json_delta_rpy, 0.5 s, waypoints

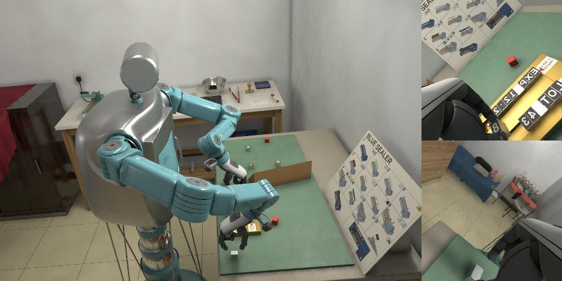R 373 -239 58, 0 0 -100, -100 -8 0, 22, tips 15 21 124, 16 73 125, 6 44 74. L 361 15 84, -13 -1 -99, -99 -8 13, 8, tips 15 -31 124, 15 -62 125, 6 -45 62. Base. Camera 498 -1062 912, -17 86 -48, 99 14 -10

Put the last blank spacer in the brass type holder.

{"right": {"position": {"x": 0.2, "y": -0.8, "z": -0.2}, "rotation": {"roll": -0.4, "pitch": -0.2, "yaw": 0.3}, "thumb": {"thumb_x": 0.2, "thumb_y": 0.3, "thumb_z": -0.1}, "index": {"index_x": 0.0, "index_y": -0.2, "index_z": 0.0}, "middle": {"middle_x": 0.0, "middle_y": 0.2, "middle_z": -0.5}}, "left": {"position": {"x": -4.1, "y": -14.8, "z": -12.4}, "rotation": {"roll": 0.0, "pitch": 0.0, "yaw": 3.0}, "grip": 0.00, "thumb": {"thumb_x": 1.4, "thumb_y": -16.5, "thumb_z": -5.0}, "index": {"index_x": 2.5, "index_y": 16.8, "index_z": -6.1}, "middle": {"middle_x": 0.0, "middle_y": 0.0, "middle_z": -0.1}}, "base": {"forward": -0.2, "left": 0.5, "turn_left": 0.0}}
